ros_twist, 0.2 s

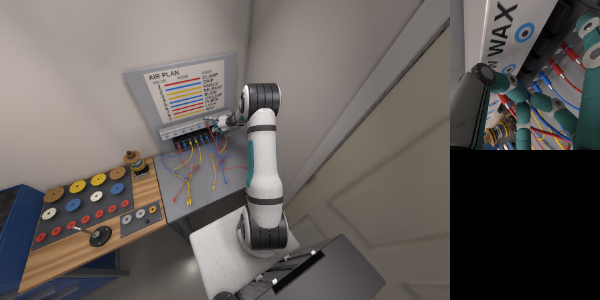R 744 -145 195, 70 33 -64, -71 49 -52, 10, tips 0 -10 129, 89 -29 145, 10 10 132, -10 11 132, -89 -29 145. Base. Camera 12 151 880, 57 -29 -77, -45 -89 0

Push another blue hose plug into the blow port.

twist: {linear: {x: 0.032, y: -0.001, z: 0.000}, angular: {x: -0.03, y: 0.02, z: -0.03}}
gripper: {position: 0.000}
thumb: {thumb_x: 0.000, thumb_y: 0.000, thumb_z: 0.000}
index: {index_x: 0.000, index_y: 0.000, index_z: 0.000}
middle: {middle_x: 0.000, middle_y: 0.000, middle_z: 0.000}
ring: {ring_x: 0.000, ring_y: 0.000, ring_z: 0.000}
little: {little_x: 0.000, little_y: 0.000, little_z: 0.000}
cmd_vel: {linear: {x: 0.000, y: 0.000}, angular: {z: 0.00}}
